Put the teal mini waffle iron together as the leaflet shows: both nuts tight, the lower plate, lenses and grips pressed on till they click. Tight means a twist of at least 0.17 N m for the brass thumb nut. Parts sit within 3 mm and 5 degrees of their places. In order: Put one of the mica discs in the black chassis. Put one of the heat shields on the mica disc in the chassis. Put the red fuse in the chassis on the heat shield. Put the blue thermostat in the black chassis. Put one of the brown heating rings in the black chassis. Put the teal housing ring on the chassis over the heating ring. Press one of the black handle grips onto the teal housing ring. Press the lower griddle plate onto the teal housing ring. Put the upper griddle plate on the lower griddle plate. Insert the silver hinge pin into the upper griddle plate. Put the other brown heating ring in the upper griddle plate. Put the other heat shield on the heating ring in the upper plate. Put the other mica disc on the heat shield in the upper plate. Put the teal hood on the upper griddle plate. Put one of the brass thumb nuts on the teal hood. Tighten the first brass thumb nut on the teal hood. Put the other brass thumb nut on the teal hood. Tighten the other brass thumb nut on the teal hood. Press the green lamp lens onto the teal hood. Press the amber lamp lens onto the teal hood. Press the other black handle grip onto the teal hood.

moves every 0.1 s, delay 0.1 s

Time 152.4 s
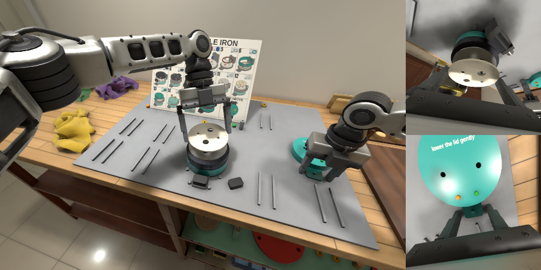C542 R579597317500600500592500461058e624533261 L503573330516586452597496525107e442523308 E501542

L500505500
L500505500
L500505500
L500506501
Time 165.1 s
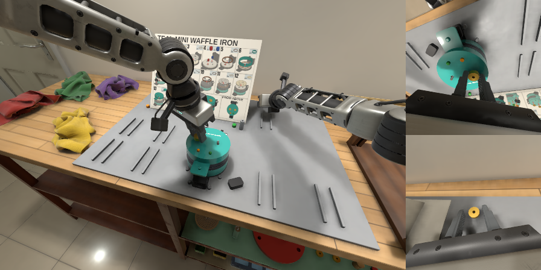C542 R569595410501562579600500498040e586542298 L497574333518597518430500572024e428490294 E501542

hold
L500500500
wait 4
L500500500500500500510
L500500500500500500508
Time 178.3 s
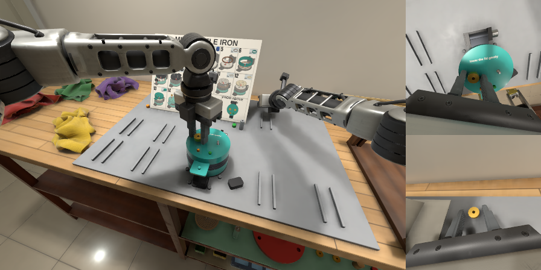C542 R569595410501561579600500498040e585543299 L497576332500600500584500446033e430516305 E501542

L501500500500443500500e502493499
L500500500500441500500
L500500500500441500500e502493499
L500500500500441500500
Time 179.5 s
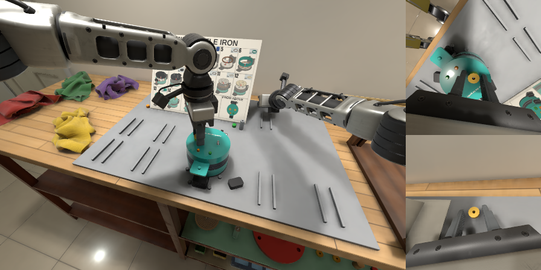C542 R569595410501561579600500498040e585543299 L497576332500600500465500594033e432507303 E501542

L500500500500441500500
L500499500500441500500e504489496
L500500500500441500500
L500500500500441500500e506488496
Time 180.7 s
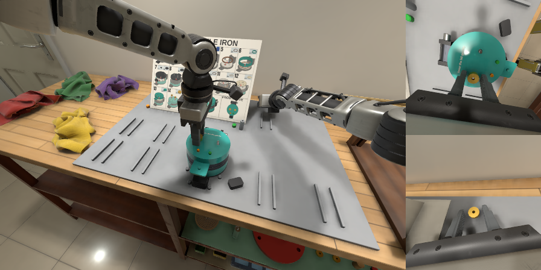C542 R569595410501561579600500498040e585543299 L497576332500600500483500401033e440493298 E501542

hold
hold
L500500500500513500487
L500500500500527500500
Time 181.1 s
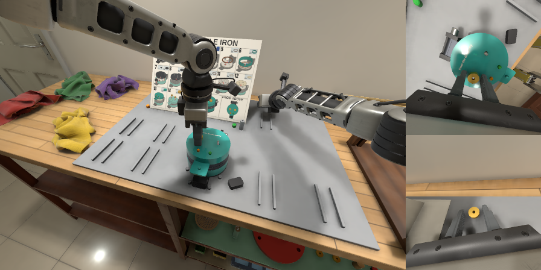C542 R569595410501561579600500498040e585543299 L497576332500600500495500400033e441492297 E501542

L500500500500541500500e493508504
L500500500500552500500
L500500500500558500500
L500500500500559499500e492512505
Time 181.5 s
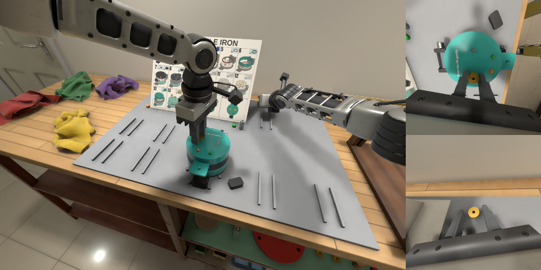C542 R569595410501561579600500498040e585543299 L497576332500600500433500426024e437497300 E501542

L500500500500559499500
L500500500500559500500
L500500500500559500500e495511504
L501500500500559500500
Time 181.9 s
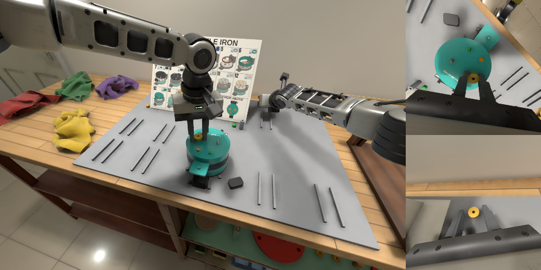C542 R569595410501561579600500498040e586542299 L497576332500600500400500504024e434502302 E501542

L501500500500559500500e496509503
L501500500500559500500
L501500500500559500500e497509503
L501500500500559500500
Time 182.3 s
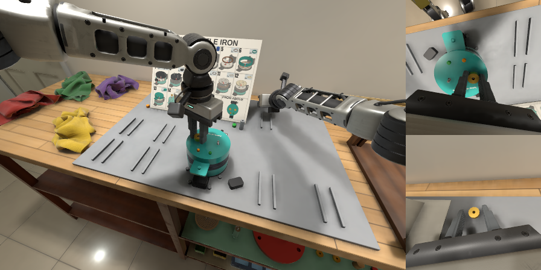C542 R569595410501561579600500498040e586542299 L497576332500600500439500579024e432506303 E501542

L501500500500559500500e497508502
L501500500500559500500
L501500500500559500500e498508502
L501500500500559500500
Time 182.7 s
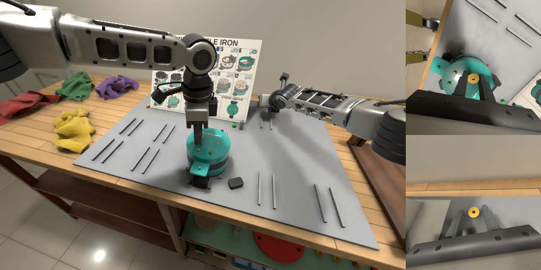C542 R569595410501561579600500498040e585543299 L497576332500600500511500599024e431510304 E501542

L500500500500560500500e499507502
L500500500500560500500
L500500500500559500500e498506501
L500500500500559500500
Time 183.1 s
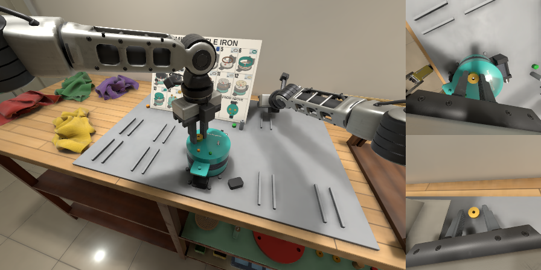C542 R569595410501561579600500498040e585543299 L497576332500600501589500545024e430514305 E501542

L500500500500559500500
L500500500500559500500e500504501
L500500500500559500500
L500500500500555500500
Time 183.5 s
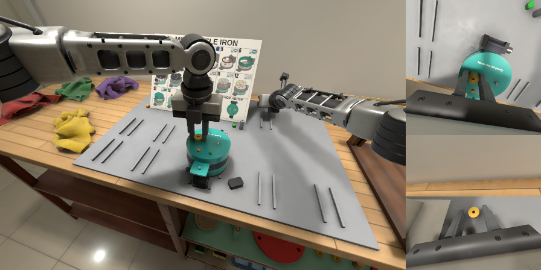C542 R569595410501562579600500498040e585543299 L497576332500600500596500471024e430516305 E501542

L500500500500535500500
hold
hold
hold
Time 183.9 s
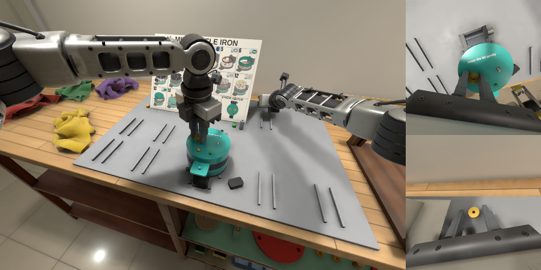C542 R569595410501561579600500498040e585542299 L497576332501600500568500427024e430518306 E501542

L500500500500488500510
L500500500500473500508e501494499
L500500500500458500500
L500500499499447500500
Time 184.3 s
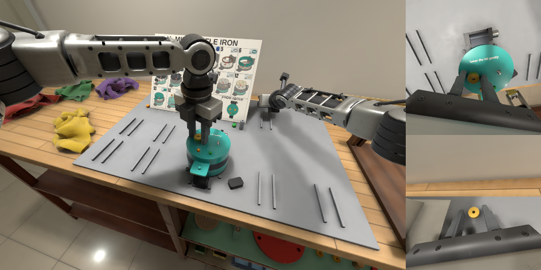C542 R569595410501561579600500498040e585543299 L497576332501600500581500441032e430517305 E501542

L500500500499442500500e502493499
L500500500500440500500
L500500500500440500500
L500500500500440500500e502493499
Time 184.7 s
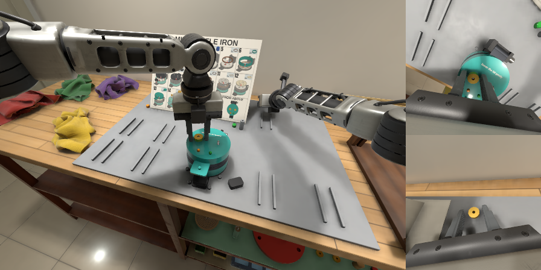C542 R569595410501561579600500498040e585542299 L497576332500600500595499530032e430514305 E501542

L500500501500440500500
L500499500499440500500e503490498
L499500499499440500500
L500500500500440500500
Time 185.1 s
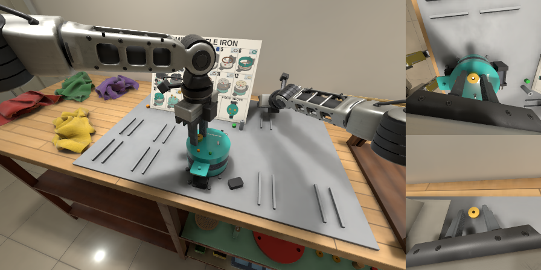C542 R569595410501561579600500498040e585543299 L497576332501600500537500593032e431510304 E501542

L500500500500440500500e503492498
L500500500500440500500
L500500500500441500500e504489497
L500500500499441500500
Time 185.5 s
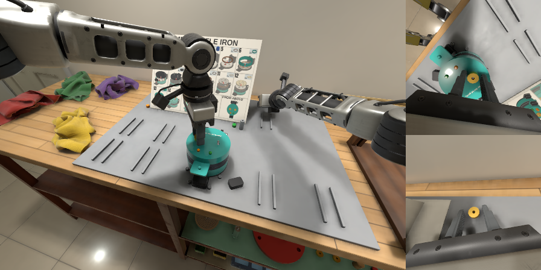C542 R569595410501561579600500498040e585542299 L497576332500600500451500587032e432506303 E501542

L500499500499440500500e505489497
L500500500500440500500
L500500500500440500500
L500500500500440500500e506488496
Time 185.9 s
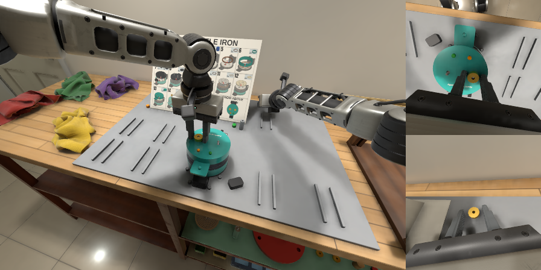C542 R569595410501561579600500498040e585543299 L497576332500600500401500517032e434502302 E501542

L500500500500440500500
L501500500500440500500e507487495
L500500500500441500500
L500500500500441500500e509487494
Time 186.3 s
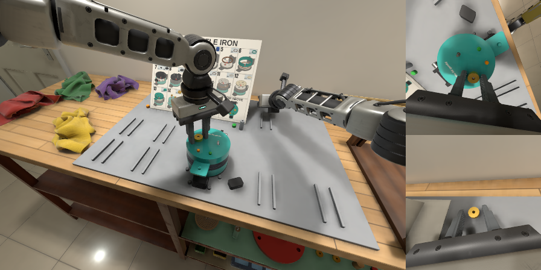C542 R569595410501561579600500498040e585543299 L497576332500600500425500434032e437497300 E501542

L500500500500440500500
L500500500500444500500e510487493
L500499500500465500500
L500499500500487500500
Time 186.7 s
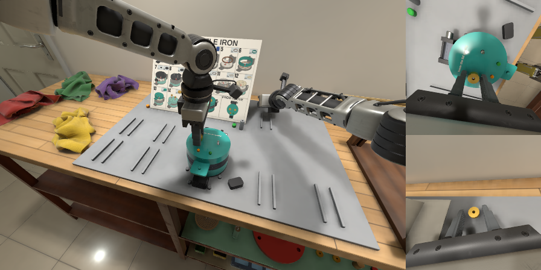C542 R569595410501561579600500498040e585543299 L497576332500600500491500400032e440493298 E501542

hold
hold
L500500500500513500488
L500500500500527500500
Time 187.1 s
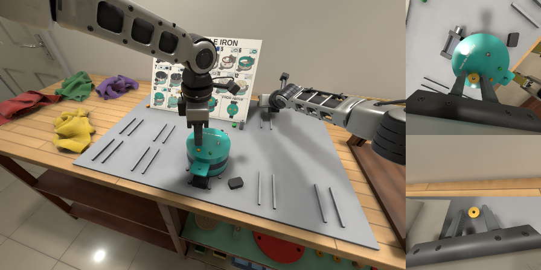C542 R569595410501561579600500498040e585542299 L497576332500600500500500400032e440492297 E501542

L500501500500542500500e492509505
L500501500500553500500
L500501500500559500500e491513506
L500501500500560500500
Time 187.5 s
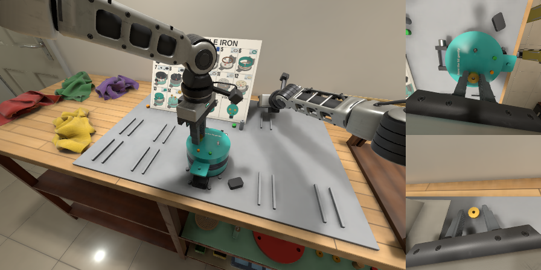C542 R569595410501561579600500498040e585543299 L497576332500600500438500421024e437497300 E501542

L500501500500560500500e493513505
L500501500499560500500
L500501500499560500500e495511504
L500501500500560500500
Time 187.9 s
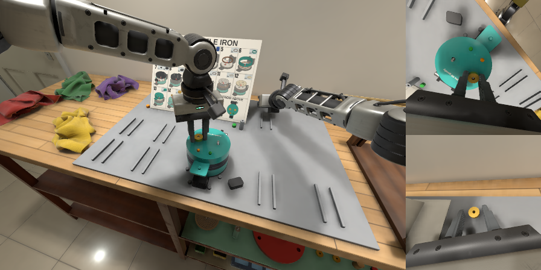C542 R569595410501561579600500498040e585542299 L497576332500600500400500499024e434502302 E501542

L500501500500560500500
L500501500500560500500e497510503
L500501500500560500500
L500501500500560500500e497510503
